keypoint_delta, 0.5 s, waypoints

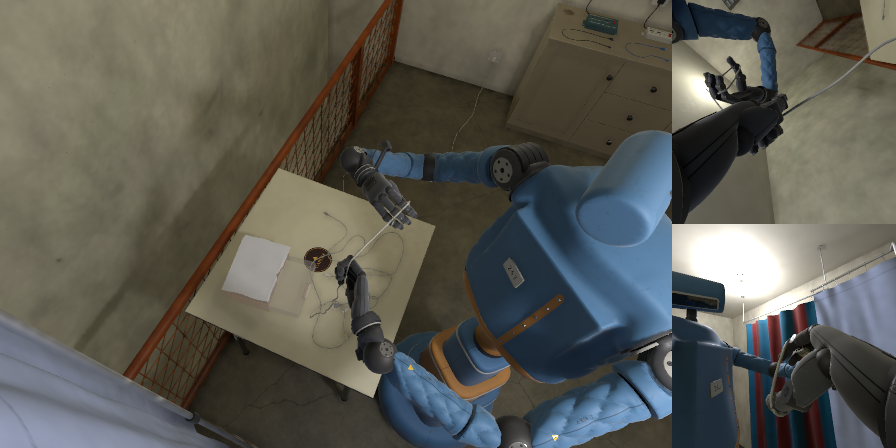R 202 851 558, 74 35 -57, -22 -69 -69, 54, tips 16 10 124, 26 78 125, 6 82 124, -16 80 121. L 3 896 413, -86 0 51, -51 0 -86, 0, tips 59 -99 78, 25 -54 80, 6 -55 84, -14 -57 84. Camera 2377, 2 85 52, 100 -3 0

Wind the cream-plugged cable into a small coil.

R488425469489397427484425497t501516499i499487499m500488499r501486500 L500500499499501501499501501t503501501i500500500m500500500r501505497
